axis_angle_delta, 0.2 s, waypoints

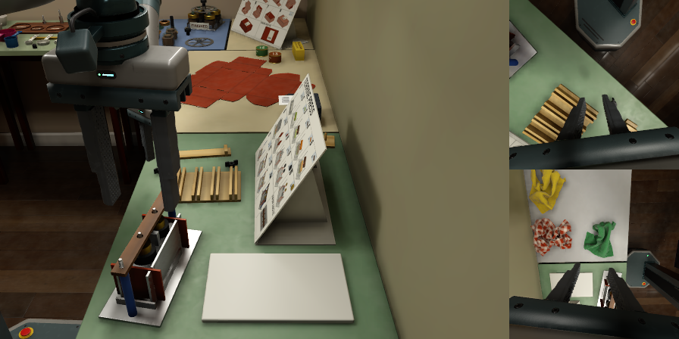R 626 -397 449, 0 0 -100, -99 13 0, 60. L 446 261 87, -1 0 -100, -79 62 0, 36. Base. Camera 780 -819 758, -5 84 -54, 100 5 -1

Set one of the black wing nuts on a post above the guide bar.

right position: 0.0 0.0 0.0
left position: -1.2 5.5 -2.6; rotation: 0.11 -0.10 -0.99 4.5
base: 0.0 0.0 0.0
